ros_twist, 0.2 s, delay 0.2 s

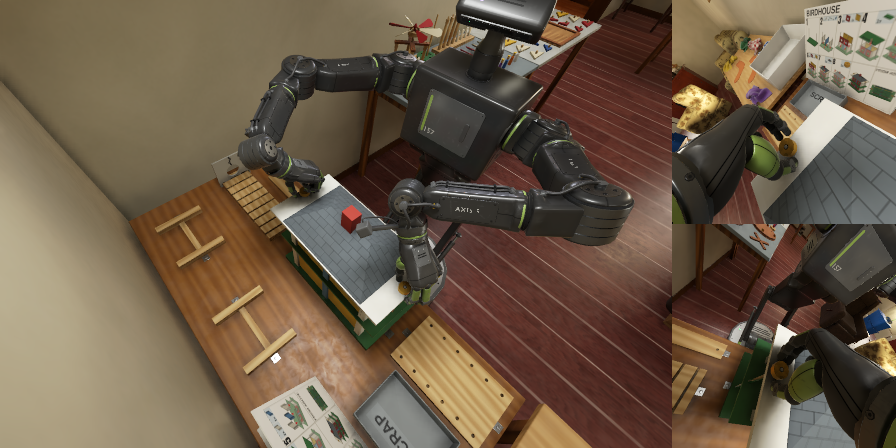R 475 -186 300, -1 0 -100, -96 27 1, 35, tips 15 22 124, 24 72 126, 6 72 125, -10 40 66, -21 39 60. L 508 189 299, 0 -1 -100, -39 -92 1, 35, tips 15 -22 125, 24 -72 125, 6 -72 125, -10 -40 66, -22 -39 59. Base. Camera 833 249 939, -43 -38 -82, -69 72 4

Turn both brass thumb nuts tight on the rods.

right_twist: {linear: {x: -0.002, y: 0.002, z: -0.002}, angular: {x: 0.00, y: 0.00, z: 0.00}}
right_gripper: {position: 0.035}
right_thumb: {thumb_x: 0.000, thumb_y: 0.000, thumb_z: 0.000}
right_index: {index_x: 0.000, index_y: 0.000, index_z: 0.000}
right_middle: {middle_x: 0.000, middle_y: 0.000, middle_z: 0.000}
right_ring: {ring_x: 0.000, ring_y: 0.000, ring_z: 0.000}
right_little: {little_x: 0.000, little_y: 0.000, little_z: 0.000}
left_twist: {linear: {x: 0.001, y: 0.000, z: -0.001}, angular: {x: 0.01, y: 0.00, z: 0.53}}
left_gripper: {position: 0.036}
left_thumb: {thumb_x: 0.000, thumb_y: 0.000, thumb_z: 0.000}
left_index: {index_x: 0.000, index_y: 0.000, index_z: 0.000}
left_middle: {middle_x: 0.000, middle_y: 0.000, middle_z: 0.000}
left_ring: {ring_x: 0.000, ring_y: 0.000, ring_z: 0.000}
left_little: {little_x: 0.000, little_y: 0.000, little_z: 0.000}
cmd_vel: {linear: {x: 0.000, y: 0.000}, angular: {z: 0.00}}
